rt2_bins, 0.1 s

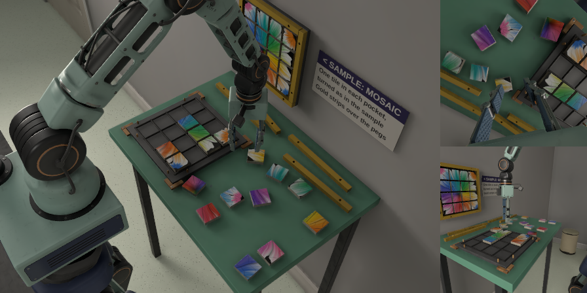R 510 15 68, 0 0 -100, -76 65 0, 54. Base. Camera -58 -628 1035, 39 53 -75, 80 -60 0

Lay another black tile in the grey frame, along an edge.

0 135 109 127 128 127 104 155 128 128 128
